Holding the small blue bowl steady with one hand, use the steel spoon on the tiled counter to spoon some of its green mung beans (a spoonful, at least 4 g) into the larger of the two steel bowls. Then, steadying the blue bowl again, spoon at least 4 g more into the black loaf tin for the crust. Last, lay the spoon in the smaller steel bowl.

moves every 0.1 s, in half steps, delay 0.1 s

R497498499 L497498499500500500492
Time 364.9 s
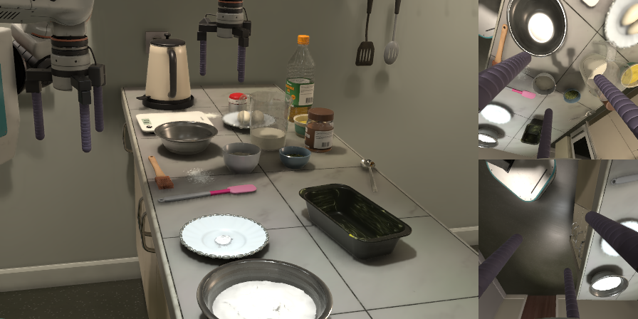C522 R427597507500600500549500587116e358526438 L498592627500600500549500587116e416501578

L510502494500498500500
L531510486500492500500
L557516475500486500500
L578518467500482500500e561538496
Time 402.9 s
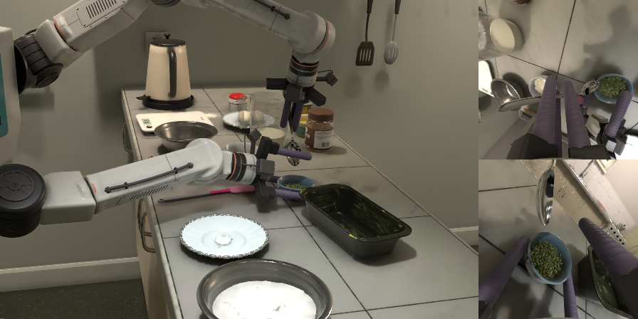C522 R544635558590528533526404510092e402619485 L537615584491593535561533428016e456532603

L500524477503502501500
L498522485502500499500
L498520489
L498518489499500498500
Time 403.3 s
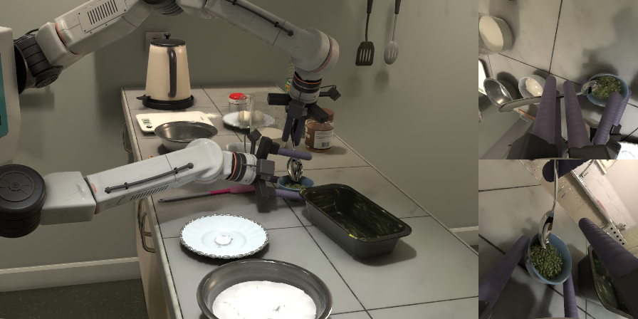C522 R544635558590528534526404510092e402619485 L537620579491593537561535428016e457535599

L498518489496500500500
Re501502509 L499520494492500498500
L499522498486500497500
L497520499482500497500
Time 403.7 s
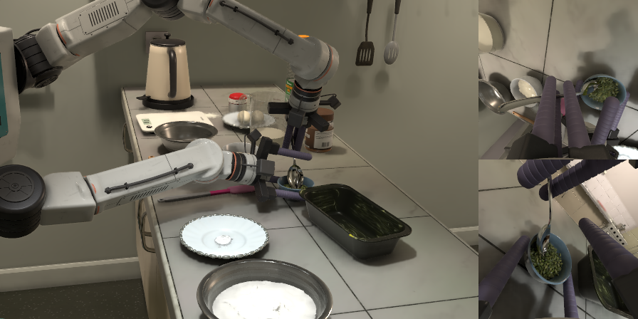C522 R544635558590528534526404510092e402619485 L538625577491594534561532428016e458536599

L496518498479500496500
L499518494476500495500
L499518494474500495500
L498520497474500495500
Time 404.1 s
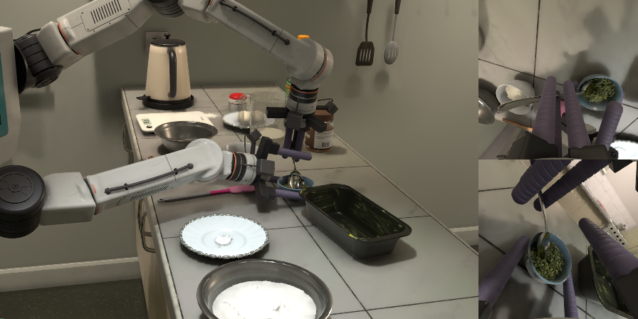C522 R544635558590528534526404510092e402619486 L538630577494598519562519424016e458536608

L498520497474500495500
L497520495471500494500
L498520497468500493500
L498520497466500494500
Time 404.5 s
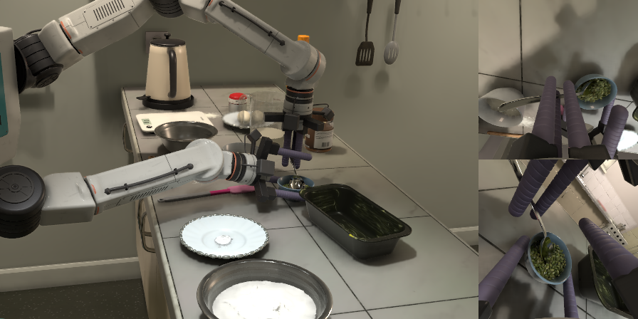C522 R544635558590528534526404510092e402619486 L538635576498600499562500421016e457537622

L497518499466500494500
L496514498468500493500
L498510497471500494500
L498504497476500495500
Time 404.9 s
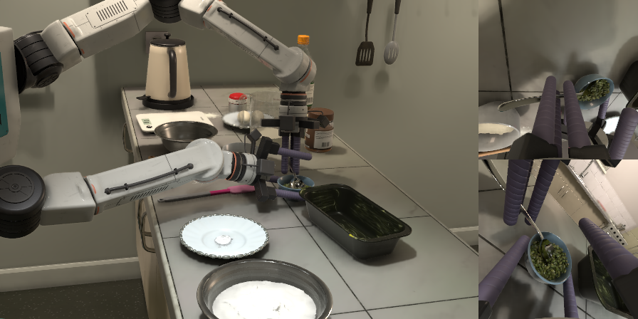C522 R544635558590528534526404510092e402619486 L538640575503596471561476425016e455545641

L496500498479500496500
L498496497481500495500
L498496497484500496500
L496492498485500498500
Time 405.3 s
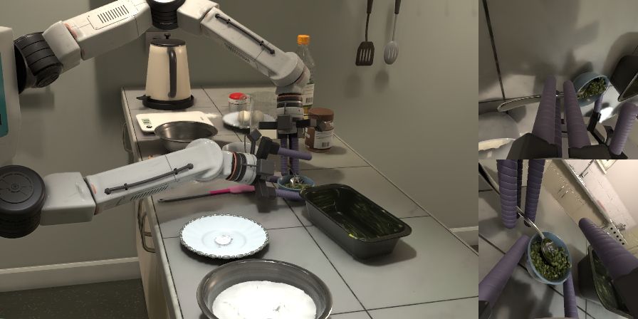C522 R544635558590528534526404510092e402619485 L538641575505591459560464429016e454549647

L496490498487500498500
L498488501490498499500
L497486502492500498500
L494482506492500498500
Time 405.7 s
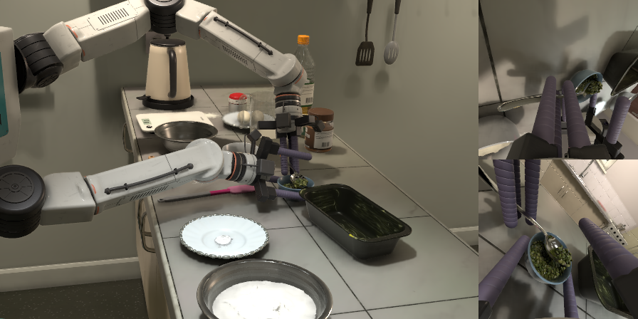C522 R544635558590528534526404510092e402619485 L539639575507586449560456433016e452553653

L495482508493500500500
L496488505
L496494500
hold
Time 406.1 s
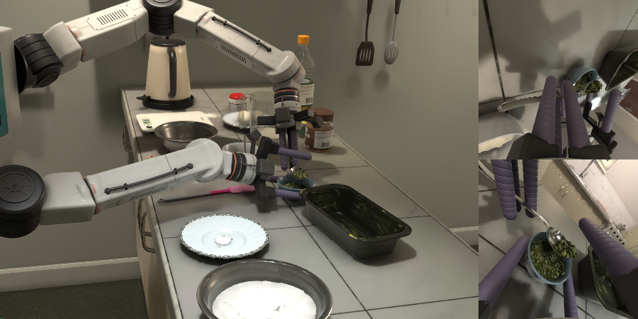C522 R544635558590528534526404510092e402619485 L538637576507584446560453435016e450554656

hold
hold
hold
hold
hold
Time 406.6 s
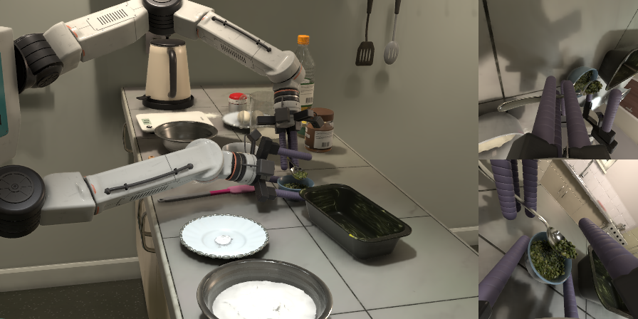C522 R544635558590528534526404510092e402619485 L538637576507584446560453435016e450554656

L496496500
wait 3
L495490515502500499500
L491484531
L488482538503500501500e487510522
L488482538
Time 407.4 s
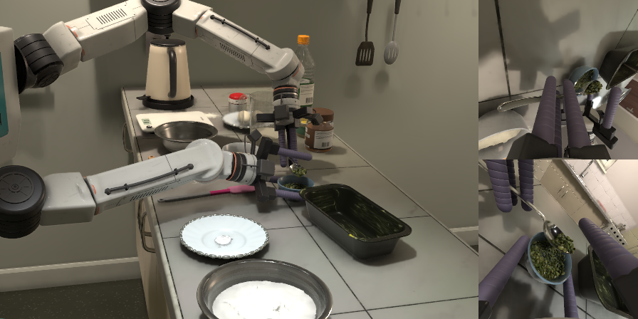C522 R544635558590528534526404510092e402619485 L538635579508584447559453434016e449554658

L490474534
L491462531497500499500
L493452523495500499500
L492446514493500500500
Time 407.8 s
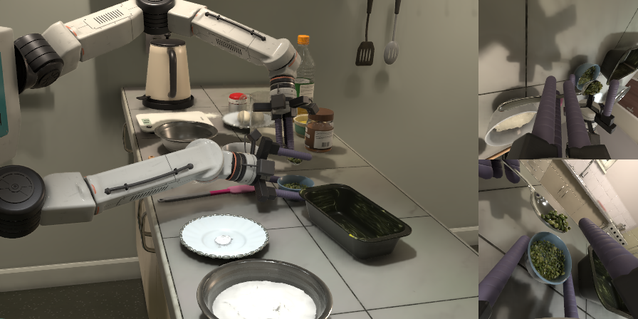C522 R544635558590528534526404510092e402619485 L536629588508584446559453435016e443556666

L493440500493500500500
L491438485493500500500
L486440464495500499500
L484444446
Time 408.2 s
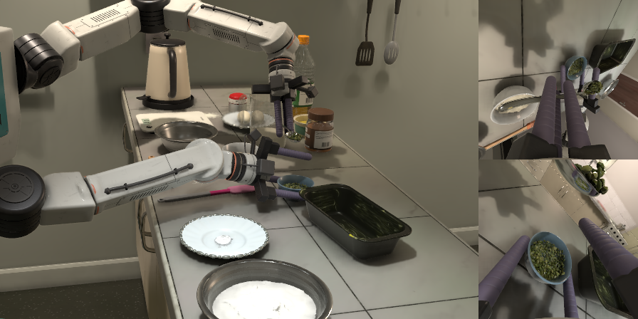C522 R544635558590528534526404510092e402619485 L535617586508581442559449438016e441554667

L483444436
L482446431
L482454427497500499500
L482462427
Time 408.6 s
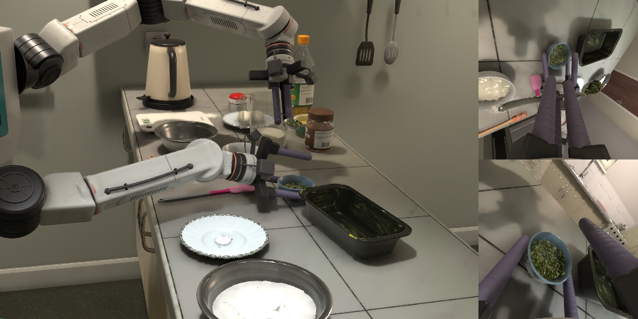C522 R544635558590528534526404510092e402619485 L532607574508581442559449438016e442548662

L483468424497500499500
L481472421
L480480419
L480488416497500499500
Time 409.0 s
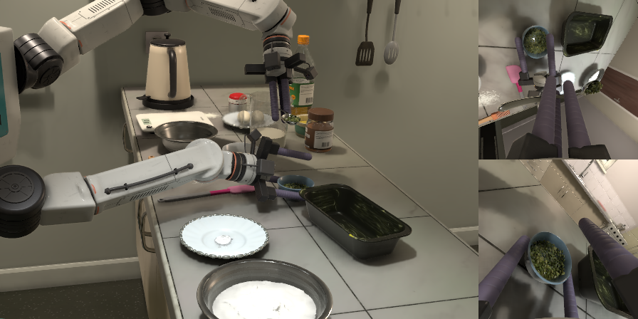C522 R544635558590528534526404510092e402619486 L529600558508580441559448438016e444540655

L481494418
L481496418
L480496416497500499500
L480498416
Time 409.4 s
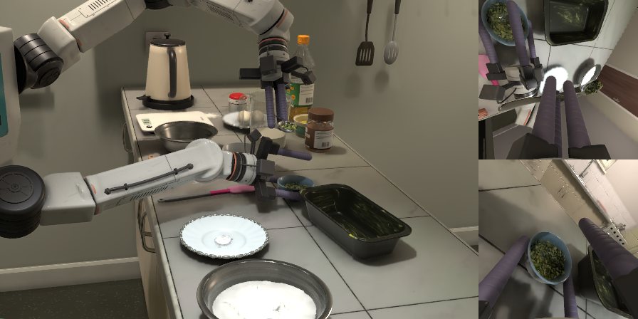C522 R544635558590528534526404510092e402619486 L525599537508580440559448439016e449534641

L481498418
L481498418497500499500
L480498416
L479498417
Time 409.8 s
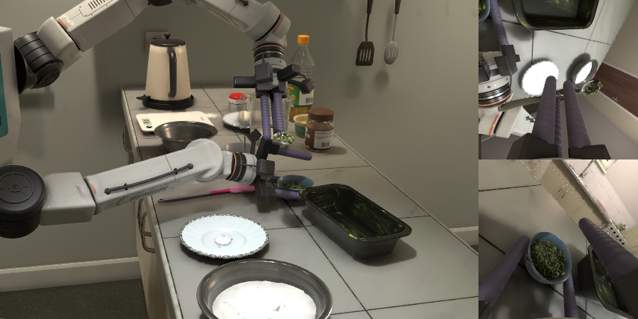C522 R544635558590528533526404510092e402619486 L522599521508579439559447439016e451531632

L479498417498500497500
L481496418496500498500
L481502418
L481508418
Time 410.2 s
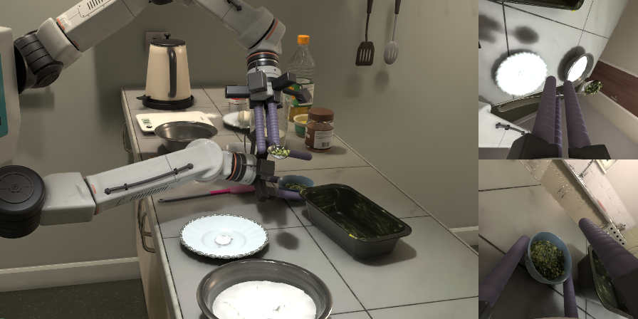C522 R544635558590528534526404510092e402619486 L519599503509578438559446440016e453529618

L481516418
L482524420497498499500
L482534422
L482542427496500498500
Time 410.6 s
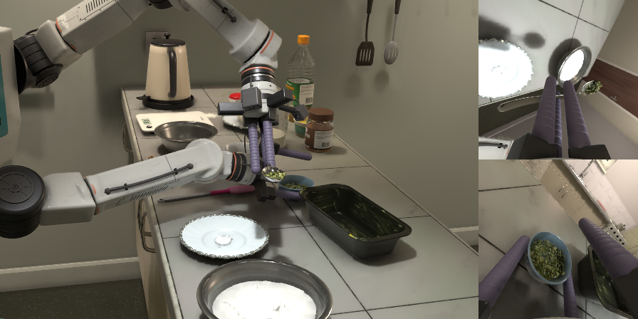C522 R544635558590528534526404510092e402619486 L515605482509578438559446441016e455531600

L483550433
L485554436
L486554441
L486550445
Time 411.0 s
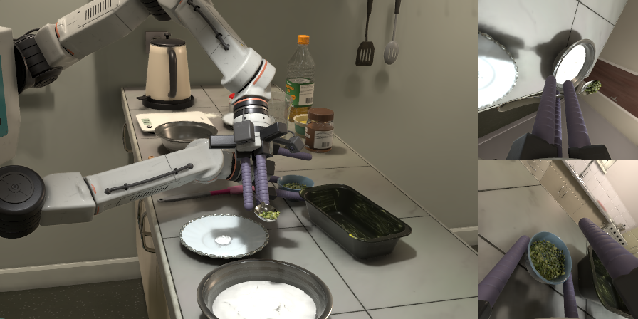C522 R544635558590528534526404510092e402619486 L512616468509577437559445441016e457537587

L488538456
L491528468
L495514484
L497502495
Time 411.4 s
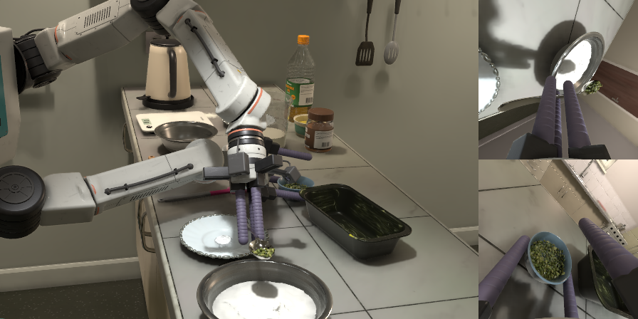C522 R544635558590528534526404510092e402619486 L510624459509577437559445441016e458542580

hold
hold
hold
hold
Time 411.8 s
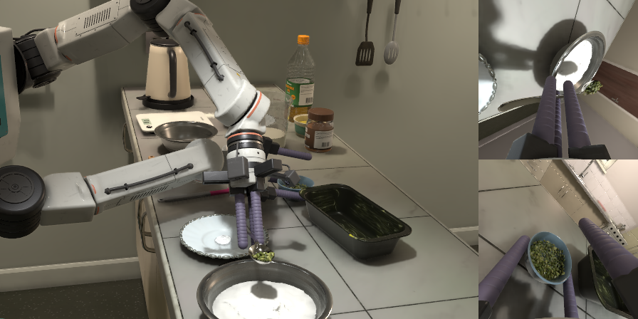C522 R544635558590528534526404510092e402619486 L510625459509577437559444441016e458542580

Le509516504
Le515524510
Le516528511
Le515530510
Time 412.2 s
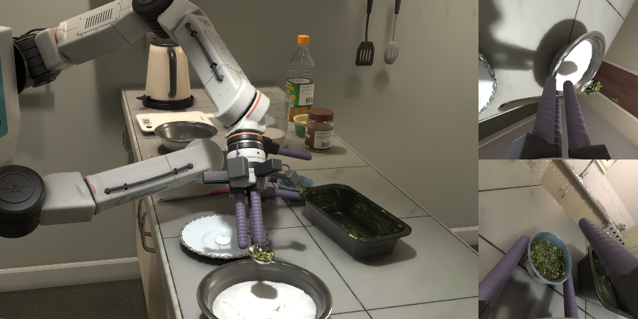C522 R544635558590528534526404510092e402619486 L510625459509577437558444441016e460545582

Le515532510
Le515532510
Le515532510
Le514534508
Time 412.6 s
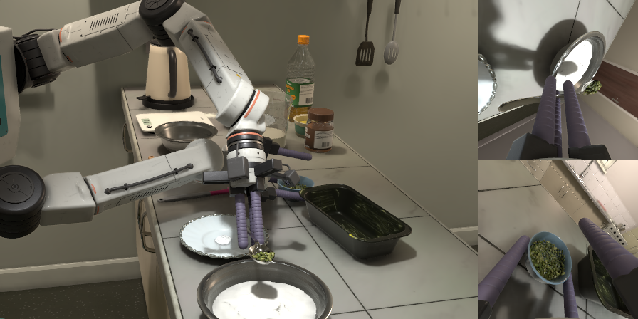C522 R544635558590528534526404510092e402619486 L510625459509577437559444441016e462550585

Le513536511
Le514538508
Le512538509
Le511540507
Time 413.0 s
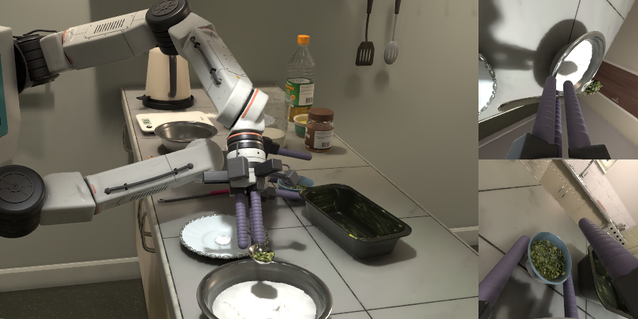C522 R544635558590528534526404510092e402619486 L510625459509577437559444441016e464554587

Le510540506
Le510540506
Le509540504
Le508542502
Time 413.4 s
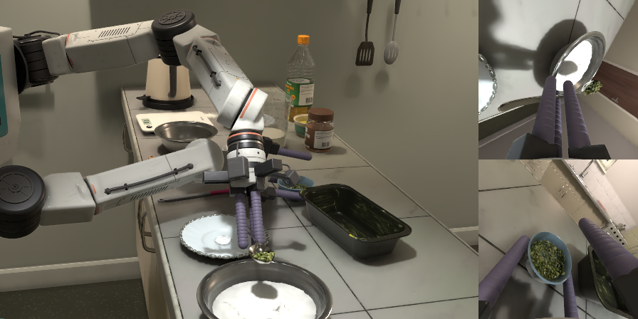C522 R544635558590528534526404510092e402619486 L510625459509577437559444441016e467561589

Le507544503
Le505542501
Le504542500
Le503544498
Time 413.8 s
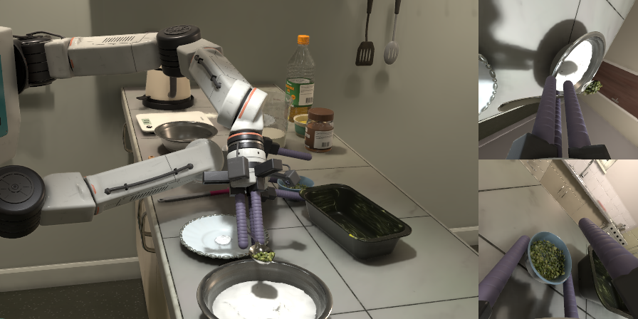C522 R544635558590528534526404510092e402619486 L510625459509577437559444441016e469571591

L496498500501500497500
L499496503508502493500
L502492503515504486500
L501494502522504482500
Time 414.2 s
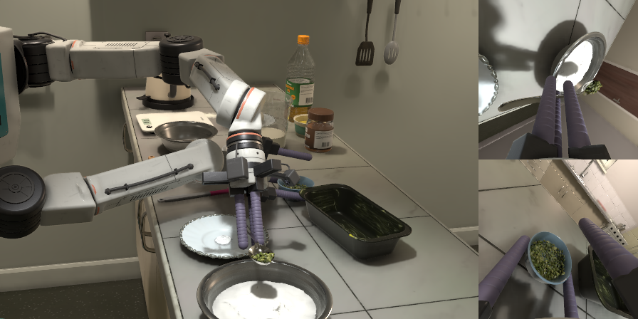C522 R544635558590528534526404510092e402619486 L511625459511579440556445438016e468572589

L501494502525504480500
L504494502527504479500
L505494504528504476500e485480451
L504492502528506476500
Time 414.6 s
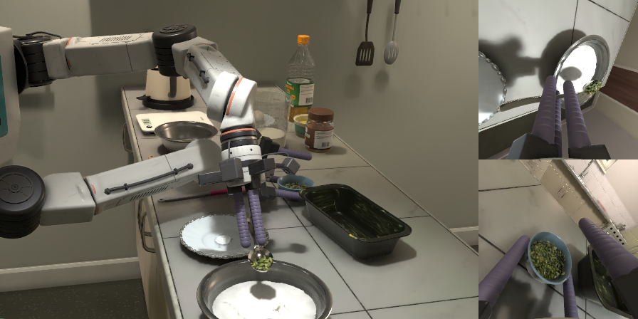C522 R544635558590528534526404510092e402619486 L512624460522586455546450426016e465565581

L501492502527506479500
L500490500527504479500
L500492500526504477500
L499492498526506477500
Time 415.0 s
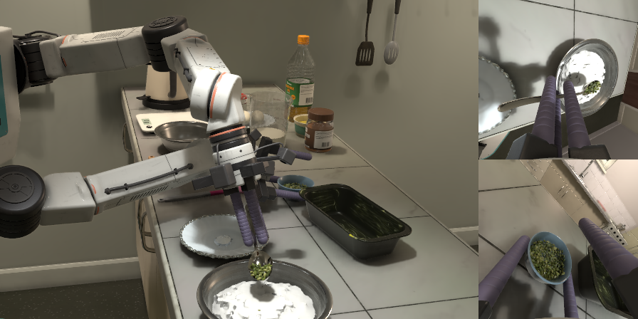C522 R544635558590528534526404510092e402619486 L513623460533589470536459416016e462561573

L498492497527506479500
L497488495526504477500e471498440
L496486493526504477500e471504443
L494486494527504479500
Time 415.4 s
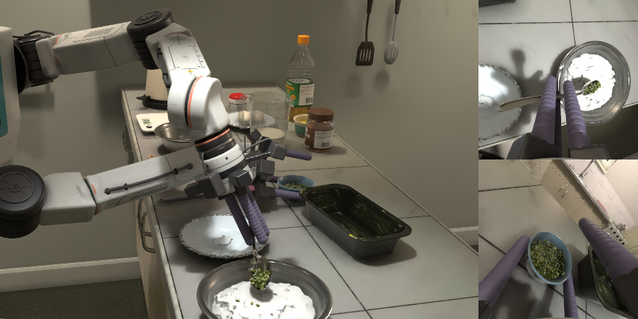C522 R544635558590528534526404510092e402619486 L514621459549587488526473407016e455557560

L493484492527506479500
L492484491526506477500
L493484488526504477500
L493484488528504476500e459526443
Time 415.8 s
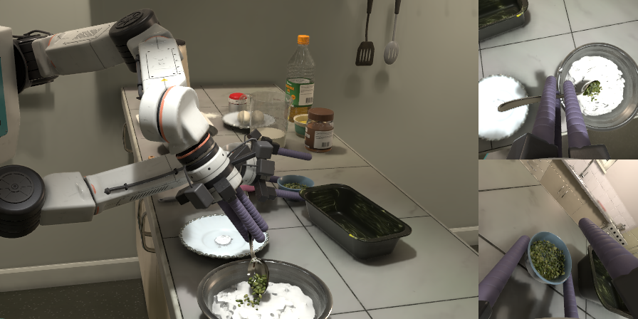C522 R544635558590528534526404510092e402619486 L513619458560580501520487403016e449557552

L490484487526506477500e466534446
L488488488526506477500
L489488490525504480500
L489488490520504483500
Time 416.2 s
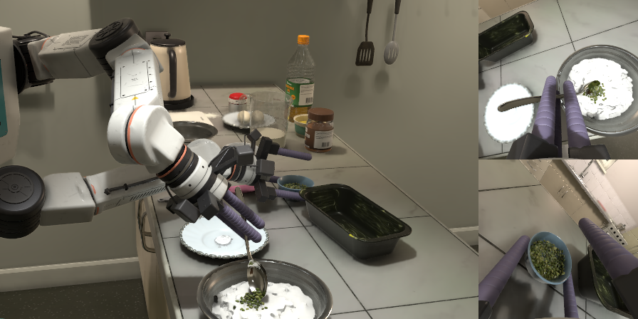C522 R544635558590528534526404510092e402619486 L511616455574566515515507401016e439562538

L491490493515504486500
hold
hold
hold
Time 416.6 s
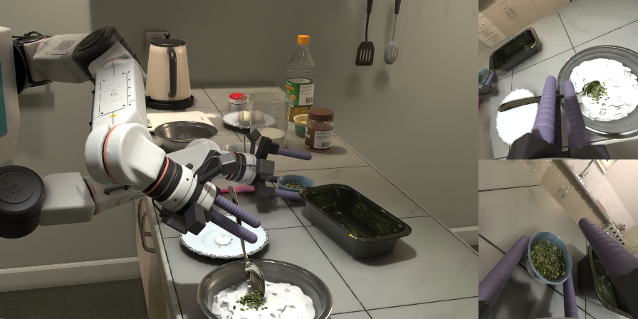C522 R544635558590528534526404510092e402619486 L510615453579558520513515402016e436563535

hold
hold
hold
hold
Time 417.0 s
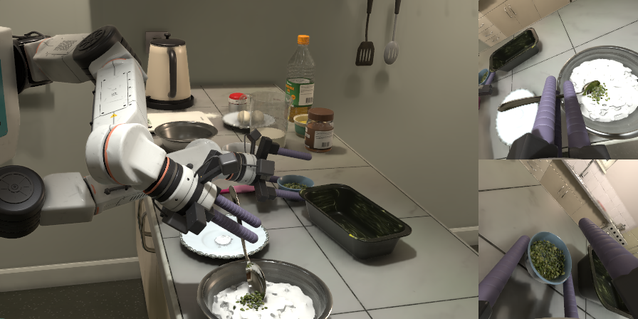C522 R544635558590528534526404510092e402619486 L510615453579558519513515402016e436563535

L499500503
hold
L498498504
hold
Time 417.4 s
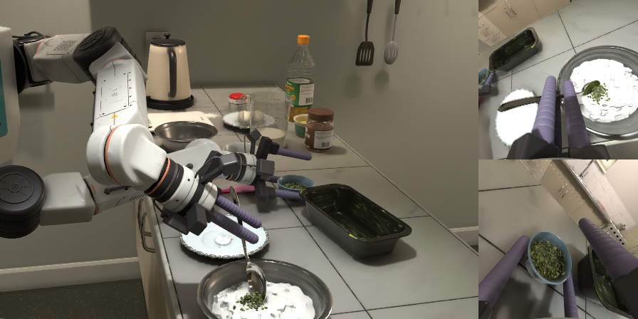C522 R544635558590528534526404510092e402619486 L511615453579559519514514402016e436563536

hold
hold
hold
hold
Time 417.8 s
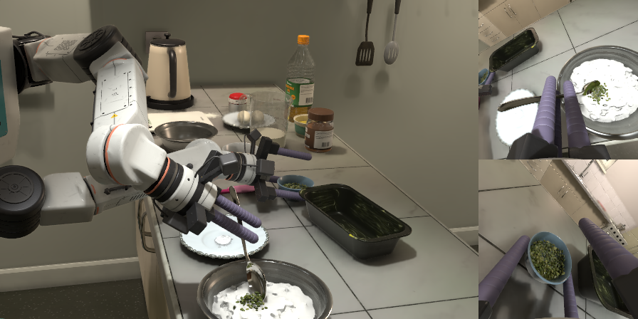C522 R544635558590528534526404510092e402619486 L511615453579559519514514402016e437563536

hold
L497472502
L497442502
L498416508e495476499
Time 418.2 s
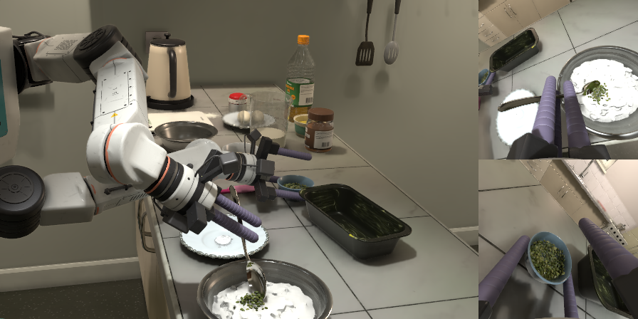C522 R544635558590528534526404510092e402619486 L511613453579558520513515402016e436562536

L499404514501498502500e495474508
L506400529500498504500
L509404543500498507500
L517424567502496511500
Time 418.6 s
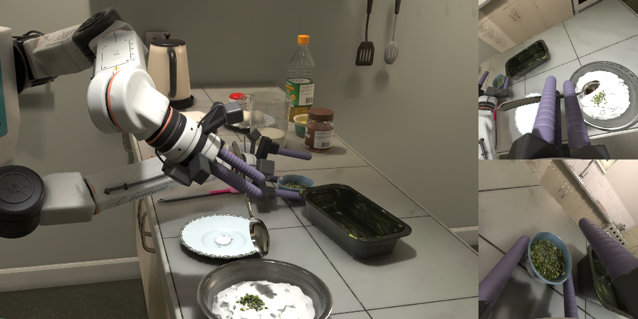C522 R544635557590528534526404510092e402619486 L511594456578560520514515402016e436553539

L523448586502496515500e543462568
L529474599501496518500e552470583
L529490608500494519500e552478588
L530498610500494519500e548486585
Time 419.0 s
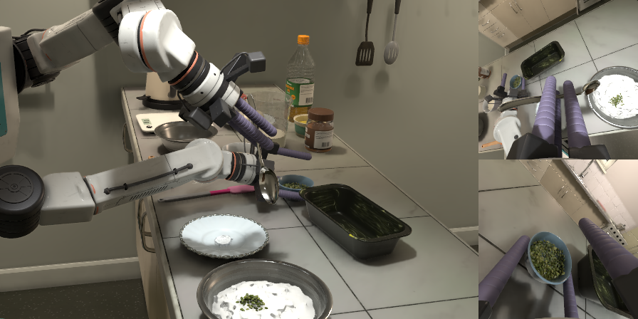C522 R544635558590528534526404510092e402619486 L517582476569568522514517403016e448541560

L529498608501494518500e542492582
L528498606501494518500e535496579
L527500607501494518500e530498578
L528500606501494521500e525504573
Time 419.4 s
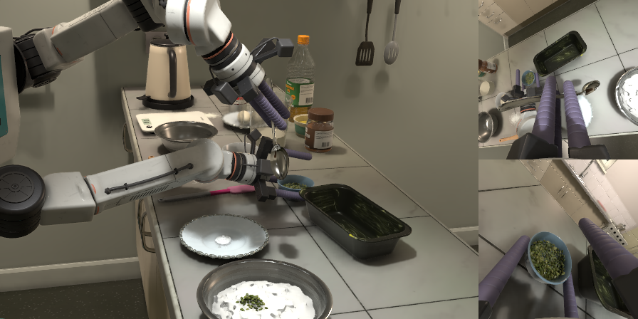C522 R544635558590528534526404510092e402619486 L524581500559577525516519403016e456538580

L527498605501494521500e522508568
L527498605501494518500e518510566
L527500605501494518500e516512562
L527500605501494518500e513514557
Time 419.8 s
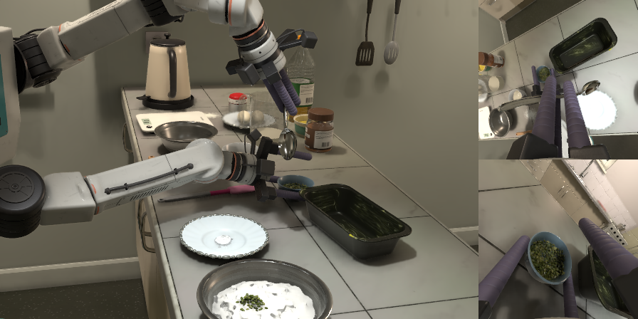C522 R544635558590528534526404510092e402619486 L530582521548584527516521404016e459538593

L527500605501494518500e511514554
L527500605501494518500e508516549
L527498605501494518500e507516543
L526498603501496518500e506516538
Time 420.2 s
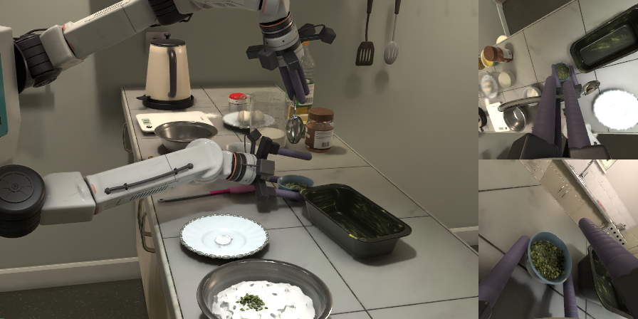C522 R544635558590528534526404510092e402619486 L537582544535589529517524404016e461540607

L526498603501496518500e505516532
L526502606501494518500e505518525
L526508603500494516500e509520518
L523528593500496516500e510530520
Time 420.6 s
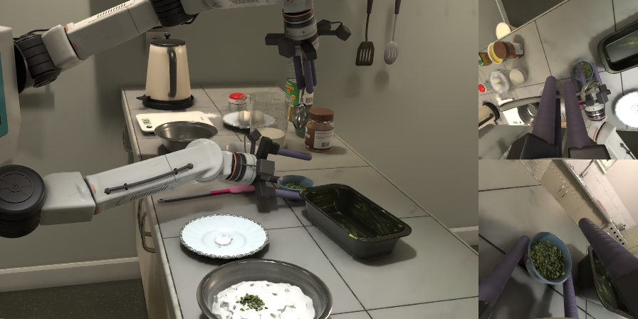C522 R544635558590528534526404510092e402619486 L545583570519594530517527405016e462544618

L519554582501496513500
L514578559501498509500
L508590537500498504500
L503580524502498503500
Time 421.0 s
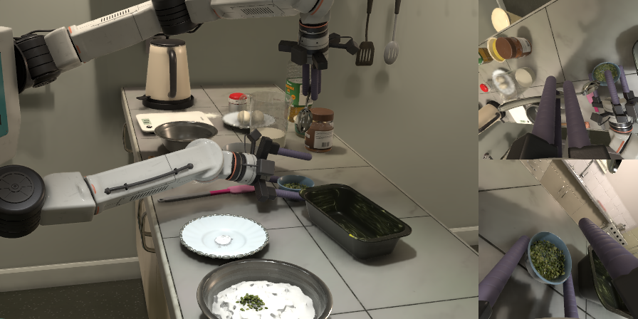C522 R544635558590528534526404510092e402619486 L549595585510595530517528405016e463550623

L500560516e508538509
L498530508500500500500
hold
hold
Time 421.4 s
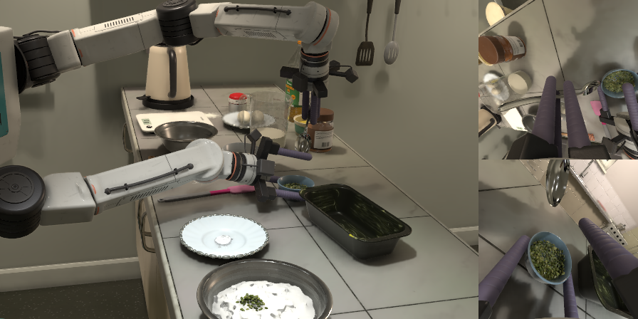C522 R544635558590528534526404510092e402619485 L550609589508595531517529406016e464557627

hold
hold
L497498499
L495504491
